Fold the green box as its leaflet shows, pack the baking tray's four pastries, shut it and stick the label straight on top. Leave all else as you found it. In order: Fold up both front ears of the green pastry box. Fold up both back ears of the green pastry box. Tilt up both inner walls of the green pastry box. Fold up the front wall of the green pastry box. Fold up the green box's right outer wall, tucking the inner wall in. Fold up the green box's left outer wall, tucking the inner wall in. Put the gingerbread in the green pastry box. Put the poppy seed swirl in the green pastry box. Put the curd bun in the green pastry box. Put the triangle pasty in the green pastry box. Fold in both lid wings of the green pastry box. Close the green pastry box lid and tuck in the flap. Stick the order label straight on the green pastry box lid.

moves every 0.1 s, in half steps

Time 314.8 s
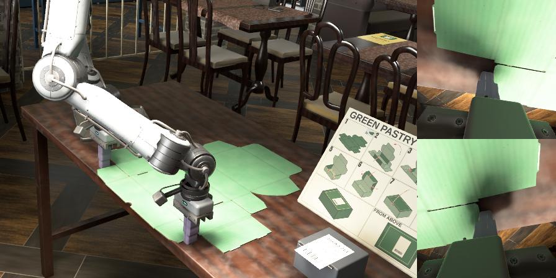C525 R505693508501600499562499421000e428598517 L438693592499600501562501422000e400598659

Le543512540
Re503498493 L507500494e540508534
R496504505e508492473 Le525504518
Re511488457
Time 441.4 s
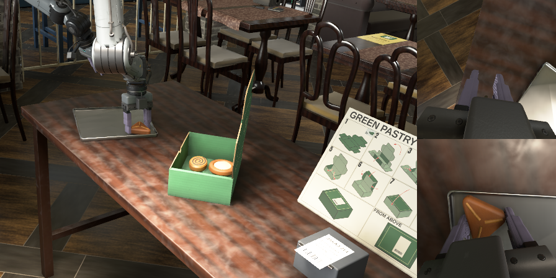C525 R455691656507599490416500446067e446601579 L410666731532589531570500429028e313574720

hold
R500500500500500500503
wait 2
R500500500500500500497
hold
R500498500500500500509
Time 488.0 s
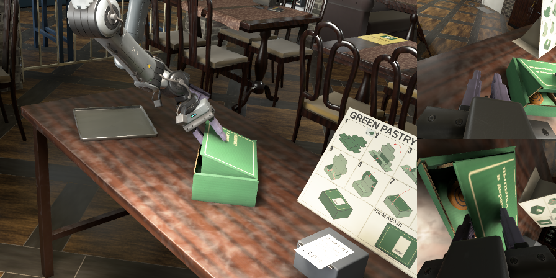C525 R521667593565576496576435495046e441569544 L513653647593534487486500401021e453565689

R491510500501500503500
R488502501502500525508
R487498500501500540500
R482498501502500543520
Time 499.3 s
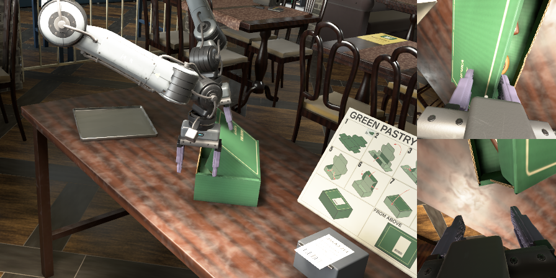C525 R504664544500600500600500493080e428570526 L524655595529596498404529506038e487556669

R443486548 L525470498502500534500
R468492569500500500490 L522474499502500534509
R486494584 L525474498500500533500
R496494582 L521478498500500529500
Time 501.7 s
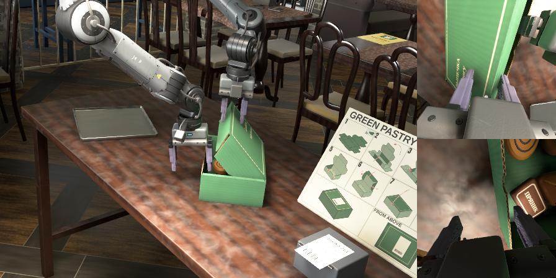C525 R504680574512599499599488493090e437570534 L530648595500600500400500506044e492553655

R518540499 L500502500500500500503
R522532499
R522526499
R519520498
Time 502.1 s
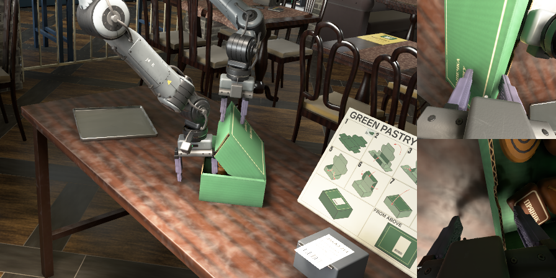C525 R509687574512599499599488493090e447568541 L530648595500600500400500507047e492553655

R510514498
R504510500
R500506500
R500502500
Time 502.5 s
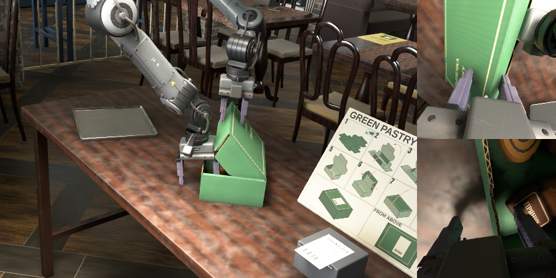C525 R510689573513599499599487493090e451567544 L530649595499600500400499507047e492553655

hold
L502500501498500499497
L502500501498500499508
hold
hold
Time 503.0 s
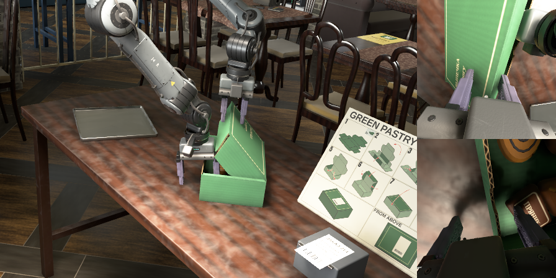C525 R510689573513599499599487493090e451567544 L530648595500600499400500507045e492553656

R497502505
R496502509
R493502515 L500500500
R492502514
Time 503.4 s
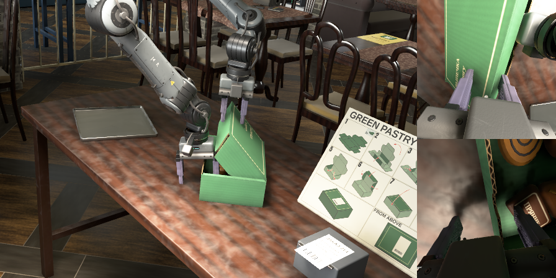C525 R509689575513599499599487493090e451567545 L530648595500600499400500507045e492553656

R492502512
R493502510
hold
R498502504
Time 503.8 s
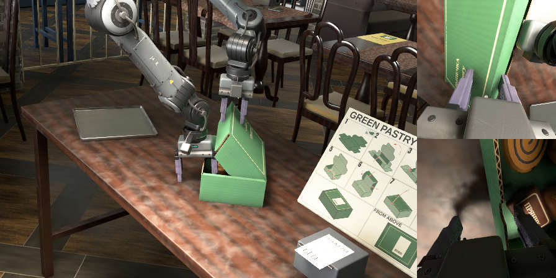C525 R509689577513599499599487493090e450567546 L530648595500600499400500507045e492553656

hold
hold
R494484499
R488464497500502500500
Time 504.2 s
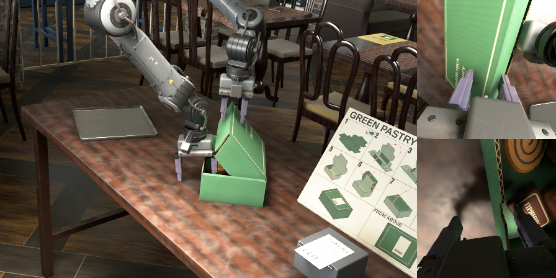C525 R508688577513599499599487493090e448568544 L530648595500600499400500507045e492553656

R482446487500502500500
R480432486e428512447
R481422480
R480422471500500500491
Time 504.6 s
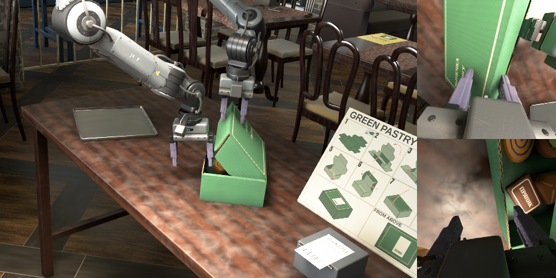C525 R504673574513599499599487492090e433570532 L530648595500600499400500507045e492553656

R477442445
R474466422500500500484 L503504499501500498500
R471480410 L507512499500500487500
R472484412500500500484 L509522500497500472500
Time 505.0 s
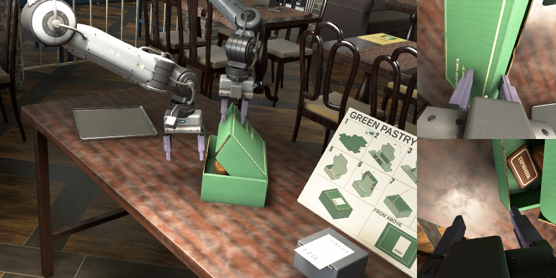C525 R498664559513599499599487492074e420569520 L531649594504600499400504507045e491553657

R474488431 L504532502498502462500
R483490450 L497536501498502457500
R493494472 L488536501498500457500
L481540502498500457500
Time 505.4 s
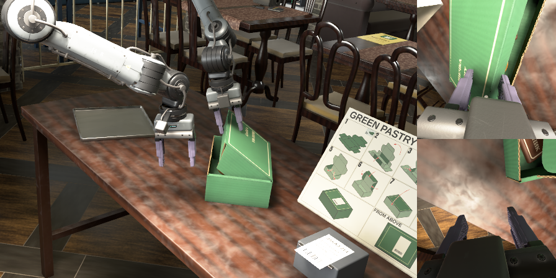C525 R494662547513599499599487492070e413566515 L530657594534594497406534507045e488556666

L480542504496500456500
L483542503495500458500
L488540503498500462500
L493532501499500469500
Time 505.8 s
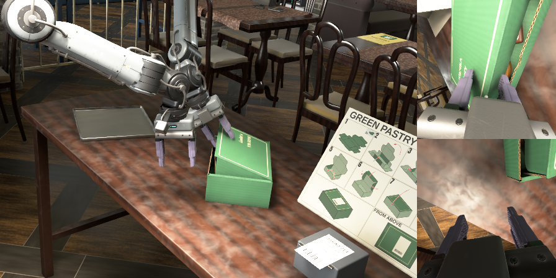C525 R494662547513599499599487492070e413567515 L526666595561579495421561506045e485558661

L496516500500500491500
L496504500500500515508
L494498499503500532500
L488496501503500541521
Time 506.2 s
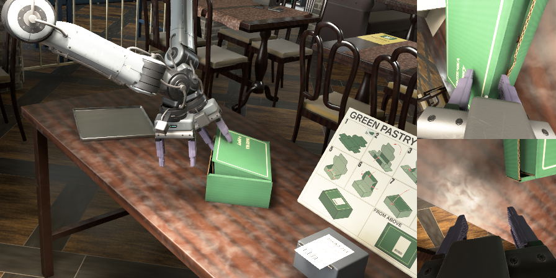C525 R494662547513599499599487492070e413567515 L525668595556583496417556507045e484558661

L484498501503500541500
L484498501503500537528e502500505
L481502498500500529500e502500496
L482506501500500520500
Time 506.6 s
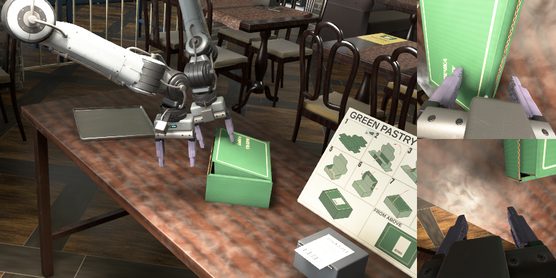C525 R494662547513599499599487492070e413567515 L521667595532595497405532507080e484558664

L486506502501500512500
hold
hold
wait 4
R497500501
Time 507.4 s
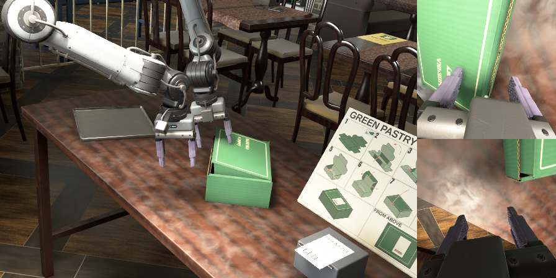C525 R494662547513599499599487492070e413567515 L520668596527596497404527508081e484558663

hold
hold
hold
L498504499
L496508500
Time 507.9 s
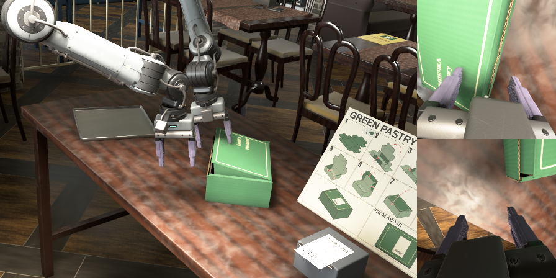C525 R494662547513599499599487492070e413567515 L520668596527596497404527508081e484558663

L496510500
L496512500500502500500
L497512501
L497512501
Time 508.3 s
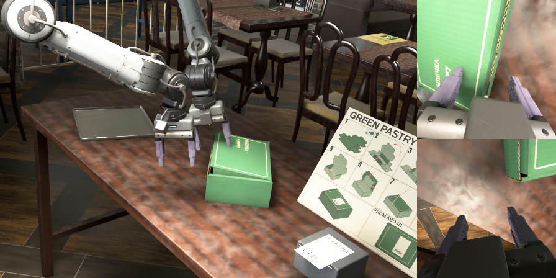C525 R494662547513599499599487492070e413567515 L519671596528596497404528509081e483559662

L498512499
L498512499
L498510499
L498510499
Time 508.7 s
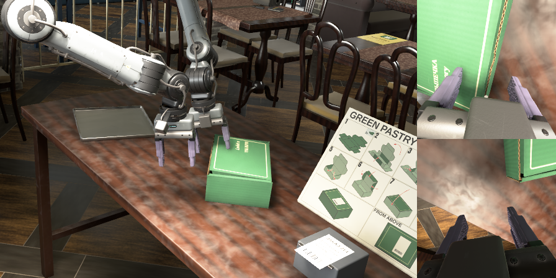C525 R494662547513599499599487492070e413567515 L519673596528596497404528508081e483559660

L496512498
L496512498
L498510499
hold
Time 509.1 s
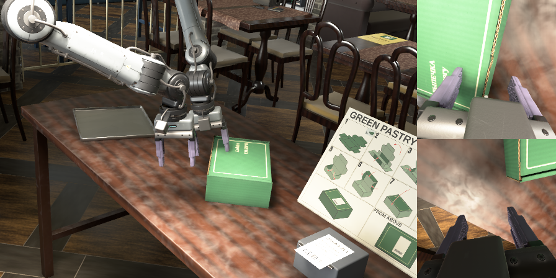C525 R494662547513599499599487492070e413567515 L518675596528596497404528508081e482560658

hold
hold
R504492478498500495500 L499492502
R506484452496500489491e481486469 L499482502
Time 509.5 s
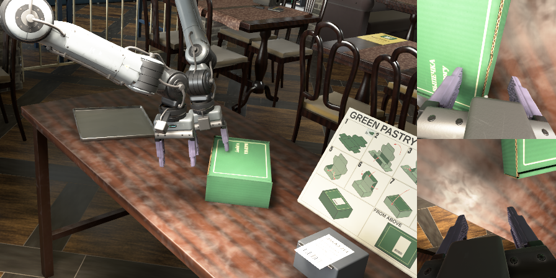C525 R494660544516599498598484492070e413566513 L518674596527596497404527509080e482560659

R509476427493500481500e472478452 L501470498
R514468412493500477486 L501462498
R514464403491498476500 L502454501
R514464403492498474493 L503448499
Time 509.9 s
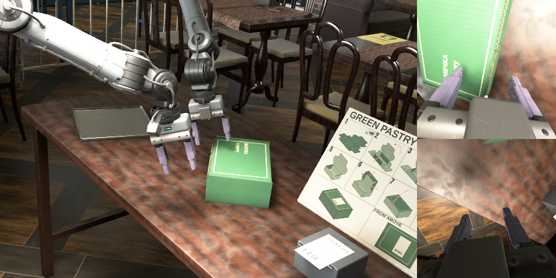C525 R497653524532594492594467495051e406560501 L518665596527596497404527509080e484559665

R514464403492500474500 L500446500
R514464403489500475494 L498446499
R516464404489500475500 L500446500
R516462404492500474496 L502444501
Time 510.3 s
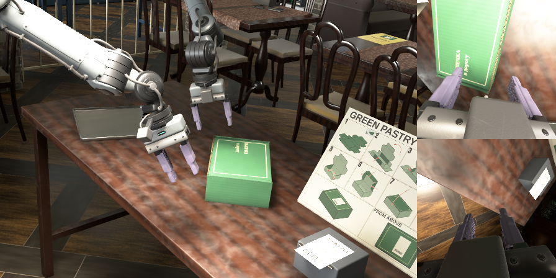C525 R500645502550585486586449497040e401550488 L518652596527596497404527508080e484558672

R514462403492498474500e479460464 L502446501
R512464402491498476496 L500446500
R511464404491500476500 L500446500e494500508
R513462405490500473496 L501446498e491502505
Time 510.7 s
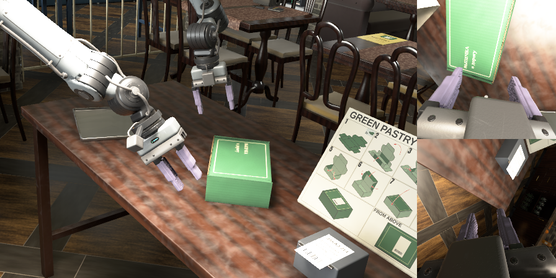C525 R503637481565573481575434502032e397541480 L518640596527596497404528508080e483557676

R514462403490500473500 L500446500e487508500
R512460402491500476494 L499446502
R511460404491500476500 L501444498
R511462404492500474500 L501446498
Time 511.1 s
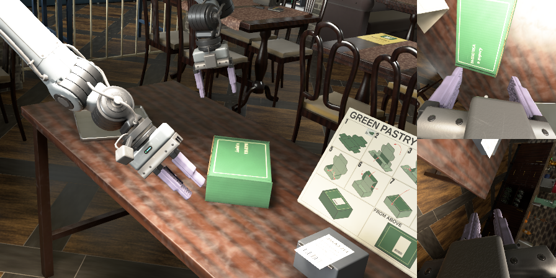C525 R505628459578558477561421508026e396535476 L518627596527596497404527509080e478560675

R511462404492500474500 L500452500e455526468
R511462408491500476500 L500460500e443530461
R508468425491500481500 L500470500e448524461
R505478447495500487500 L500478500e460516468
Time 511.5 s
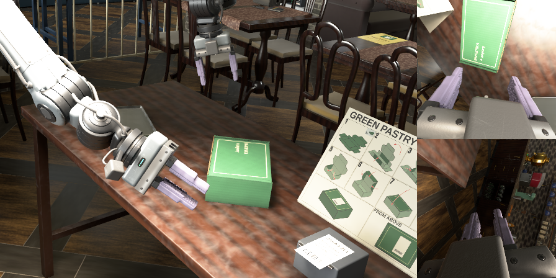C525 R507620441587543474547413513026e397535475 L518619596527596497404527508080e467566668

R504490473497500492500 Le479508484
L500498500
L501500503
R500500500
hold
